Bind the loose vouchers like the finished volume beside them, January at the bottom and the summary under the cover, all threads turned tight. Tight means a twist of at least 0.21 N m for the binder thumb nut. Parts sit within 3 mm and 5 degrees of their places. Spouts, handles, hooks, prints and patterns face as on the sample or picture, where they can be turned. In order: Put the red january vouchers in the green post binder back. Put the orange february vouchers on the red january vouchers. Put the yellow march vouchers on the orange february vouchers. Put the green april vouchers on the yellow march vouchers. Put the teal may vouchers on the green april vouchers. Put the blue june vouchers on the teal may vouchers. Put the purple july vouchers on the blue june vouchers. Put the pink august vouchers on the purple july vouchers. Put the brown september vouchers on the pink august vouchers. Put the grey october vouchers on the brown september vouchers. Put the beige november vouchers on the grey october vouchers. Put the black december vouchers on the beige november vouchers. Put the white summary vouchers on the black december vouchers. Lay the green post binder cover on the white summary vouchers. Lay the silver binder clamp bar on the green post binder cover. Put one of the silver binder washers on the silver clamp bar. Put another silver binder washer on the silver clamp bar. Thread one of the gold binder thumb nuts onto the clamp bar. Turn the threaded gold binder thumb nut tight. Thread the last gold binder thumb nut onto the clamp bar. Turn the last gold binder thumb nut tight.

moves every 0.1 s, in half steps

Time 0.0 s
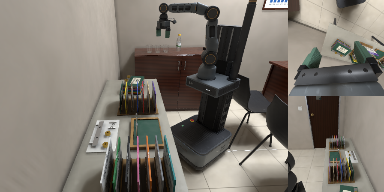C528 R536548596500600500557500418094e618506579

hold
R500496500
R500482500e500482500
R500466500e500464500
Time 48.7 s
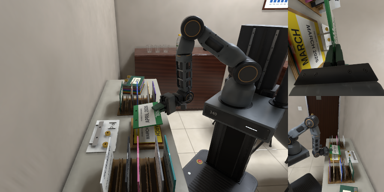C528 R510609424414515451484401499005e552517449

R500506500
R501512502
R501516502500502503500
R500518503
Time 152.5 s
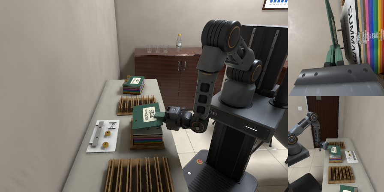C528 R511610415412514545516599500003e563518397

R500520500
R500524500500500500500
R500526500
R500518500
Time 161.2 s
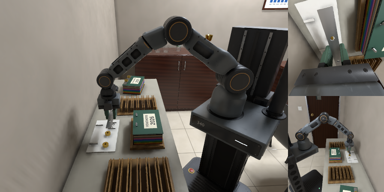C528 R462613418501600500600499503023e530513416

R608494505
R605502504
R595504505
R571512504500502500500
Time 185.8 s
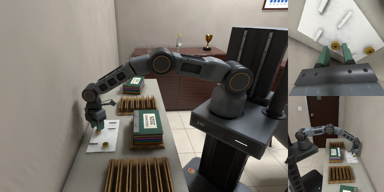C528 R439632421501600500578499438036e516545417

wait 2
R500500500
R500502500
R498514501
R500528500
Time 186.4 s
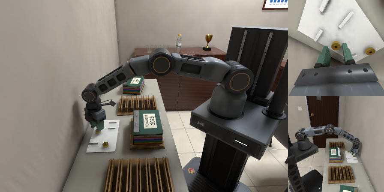C528 R439633421501600500579499438036e515546417

R500534500
R500530500
R500518500
hold
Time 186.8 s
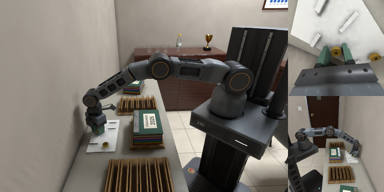C528 R439639421501600500579499438036e515550417

hold
R500500500500500500464
hold
hold
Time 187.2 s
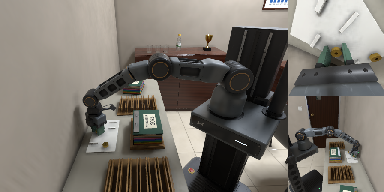C528 R439639421501600500579499438029e515551417

hold
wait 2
R500496500
R504478499
R508456501500498500500
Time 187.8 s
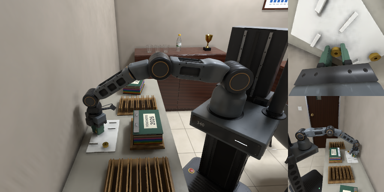C528 R440637421501600500579499438027e515549417

R521430503498496501500
R536414506500494500500
R554406509500494500500
R567412512500492500500
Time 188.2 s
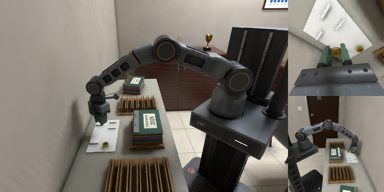C528 R446621422500600500581500441027e521530418

R582434515499492498500
R596456516500492497500
R608478517500492497500
R611492518502492499500
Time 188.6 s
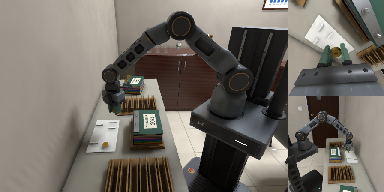C528 R466610425500600500584500446027e534510419

R609500519500492500500
R601504518500494500500
R575512513500496497500
R548520507500496497500
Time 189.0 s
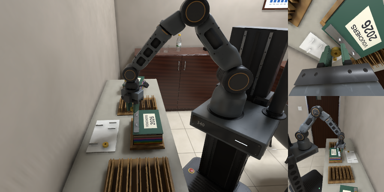C528 R486611428500600500586500450027e544500421

R521516503
hold
hold
hold
hold
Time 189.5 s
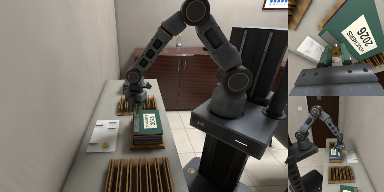C528 R489613429501600500587499451027e544500421

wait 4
R500506500
R500510500
R500510500
R500506503
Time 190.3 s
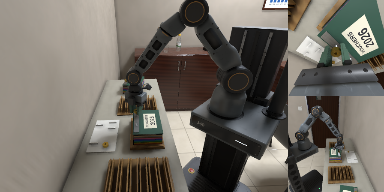C528 R489615429501600500587499451027e543501421

R498504501
R499502498
hold
R502500499
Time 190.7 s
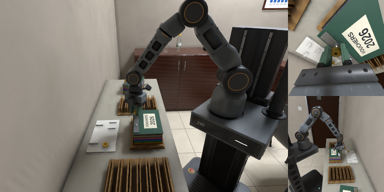C528 R489615429501600500587499451027e543501421

hold
R503502500
R501502502
R498502501
hold
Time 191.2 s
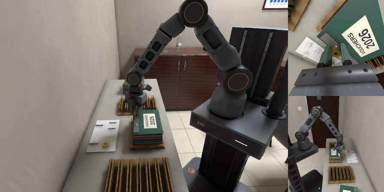C528 R489616429501600500587499451027e543501421

hold
hold
R500506500500484500500
R500512500500472500500
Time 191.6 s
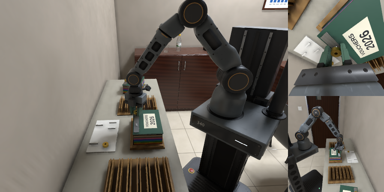C528 R489617429501600500590499457027e543501421

R500510500500478500500
R500506500500498500500
R500504500500542500500
R500504500500582500500
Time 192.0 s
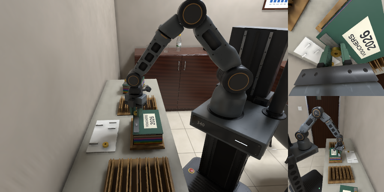C528 R489617429501600500584499446027e542502421

R500504500500604500500
R500504500500608500500
R500504500500608500500
R498502501500608500500
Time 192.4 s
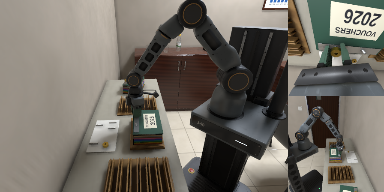C528 R489618429500600499524499403027e542502422

R498502501500610500500
R498502501500610500500
R498502501502608499500
R498502501502608499500
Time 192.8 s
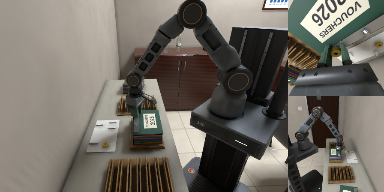C528 R489618429501600500449500414027e542502421

R498502501500610500500
R498502501501610502500
R498502501501608502500
R498502501500608500500
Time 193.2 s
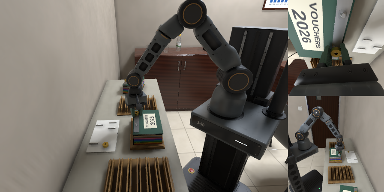C528 R489618429500600500403500474027e542502421

R500502503500608500500
R500502503500608500500
R500502503500610500500
R501502502500610500500
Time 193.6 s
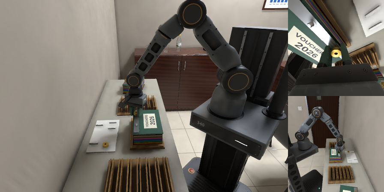C528 R488618429500600500413501549027e542502421

R501502502500608500500
R501502502500608500500
R501502502500608500500
R501502502502602499510
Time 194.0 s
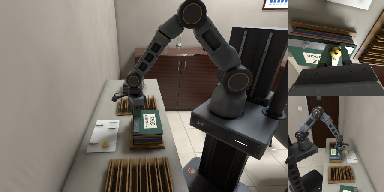C528 R488618429500600500471500596027e542502421

R501502502502566499506
R501502502500526500500
hold
hold
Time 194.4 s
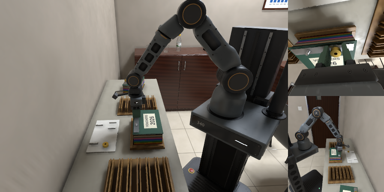C528 R489618429501600500491500600033e542502422

hold
hold
hold
R500500500500454500500
R500500500500408500500
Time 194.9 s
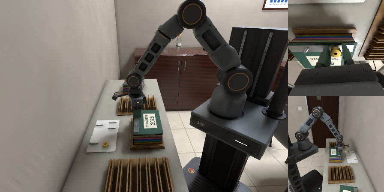C528 R489618429501600500470500595033e542502422

R500500500500386500500
R500500500500386500500
R500500500500384500500
R500500500500384500500
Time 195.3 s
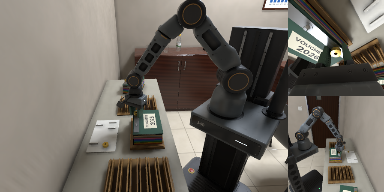C528 R489618429500600500409500542033e542502421

R499500498500384500500
R499498498500386500500
R500500500500386500500
R500500500500386500500
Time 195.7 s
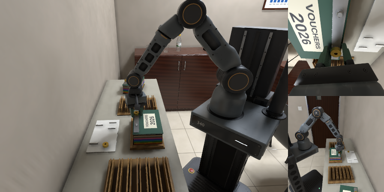C528 R489618429500600500408500461033e542502421

R500500500500384500500
R500500500500384500500
R500500500500384500500
R500500500500384500500
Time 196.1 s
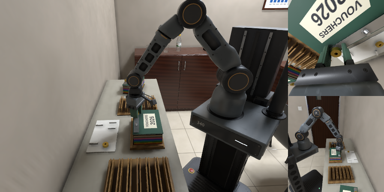C528 R489618429500600500467500406033e542502421

R500500500500384500500
R500500500500384500500
R500500500500386500500
R500500500502386499500
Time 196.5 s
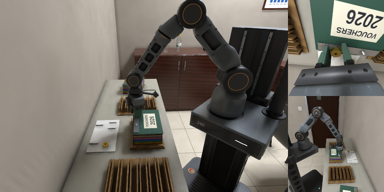C528 R489618429500600500547499412033e542502422

R500500500502384499500
R500500500500384500500
R500500500500386500500
R500500500500386500500
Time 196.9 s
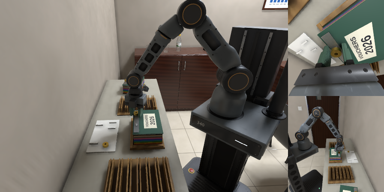C528 R489618429500600500597500476033e542502421

R500500500500386500500
R500500500500384500500
R500500500500384500500
R500498500500384500500
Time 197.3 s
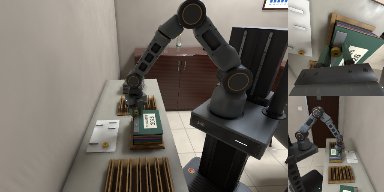C528 R488618429500600500583500556033e542502421

R500500500500386500500
R500500500500394500500
R500500500500430500500
hold
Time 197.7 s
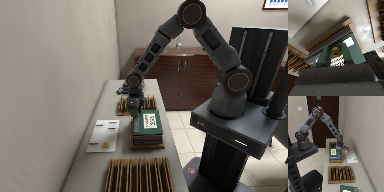C528 R488618429500600500535500594033e542502421

R500500500500496500500
R500500500500500500491
hold
hold
hold
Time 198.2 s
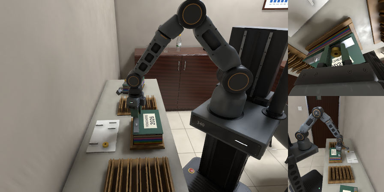C528 R488618429500600500535500594027e542502421

R500500500500500500491
hold
R500500500500508500500
R500500500500548500500
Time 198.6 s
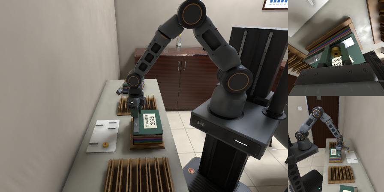C528 R488618429500600500537500593026e542502421

R500500500500590500500
R500500500500610500500
R500500500500614500500
R500500500500616500500
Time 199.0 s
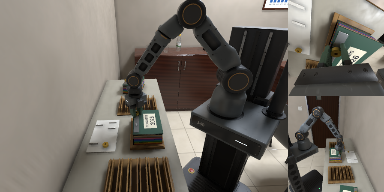C528 R489618429501600500589500546026e542502421

R500500500500616500500
R500500500500614500500
R500500500500614500500
R500500500500616500500
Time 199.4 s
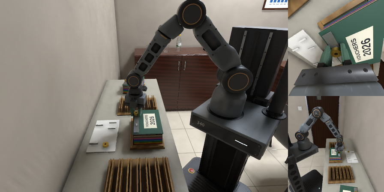C528 R489618429501600500594499466026e542502421

R500500500500616500500
R500500500500616500500
R500500500500616500500
R500500500500616500500
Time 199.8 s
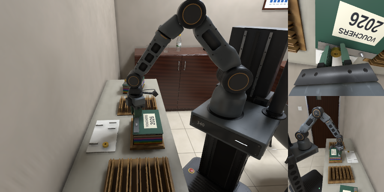C528 R489618429501600500537500407026e542502421

R500500500500614500500
R498498501500614500500
R498498501500616500500
R500498500500616500500
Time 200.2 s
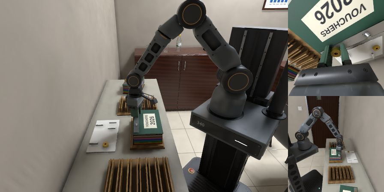C528 R489618429501600500456500410025e542502422

R500500500500616500500
R500498500500616500500
R500498500500614500500
R500498500500616500500
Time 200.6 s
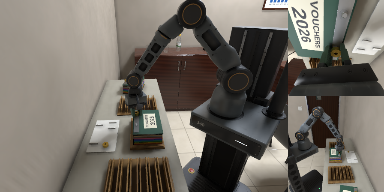C528 R489618429500600500404500472025e542502421

R500498500500616500500
R500498500500616500500
R500498500500616500500
R500498500500614500500
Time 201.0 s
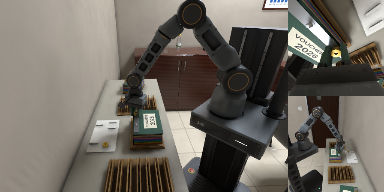C528 R489618429500600500415500552025e542502421

R500498500500616500500
R500498500500616500500
R500498500500608500510
R500498500500568500508
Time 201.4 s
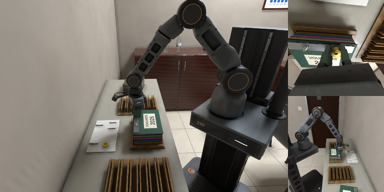C528 R489618429500600500479500598025e542502421

R500498500500526500500
hold
hold
hold
hold
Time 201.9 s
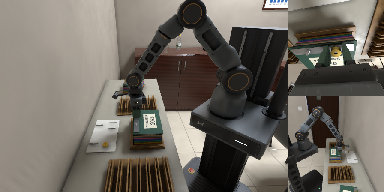C528 R489618429500600500491500600033e542502421

hold
R500500500500454500500
R500500500500408500500
R500500500500388500500
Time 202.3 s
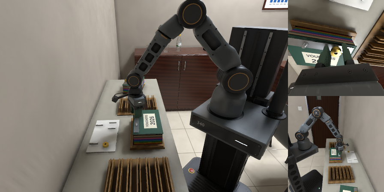C528 R489618429500600500451500587033e542502421

R500500500500386500500
R500500500500384500500
R500500500500384500500
R500500500500386500500
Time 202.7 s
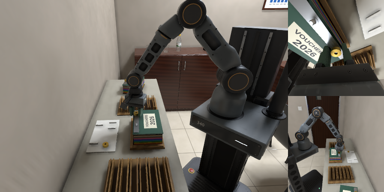C528 R489618429500600500403500522033e542502421

R500500500500386500500
R500500500500384500500
R500500500500384500500
R500500500500384500500
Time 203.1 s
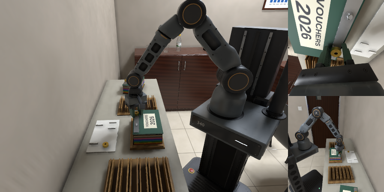C528 R489618429500600500418500443033e542502421

R500500500500386500500
R500500500500386500500
R500500500500384500500
R500500500500384500500
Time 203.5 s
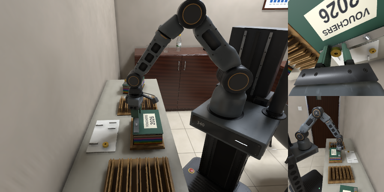C528 R489618429500600500487500401033e542502422

R500500500500384500500
R500500500500384500500
R500498500500386500500
R500498500500386500500
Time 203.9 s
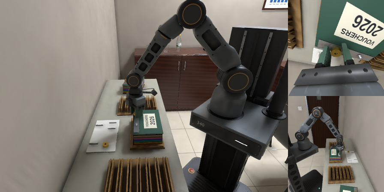C528 R489618429501600499564499423033e542502422

R500500500500384500500
R500500500500384500500
R500500500500384500500
R500500500500386500500
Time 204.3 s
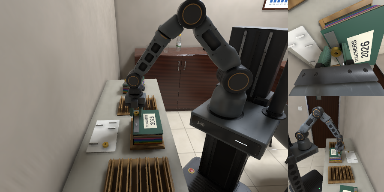C528 R489618429501600500600499497033e542502422

R500500500500386500500
R500500500500384500500
R500500500500384500500
R500500500500386500500
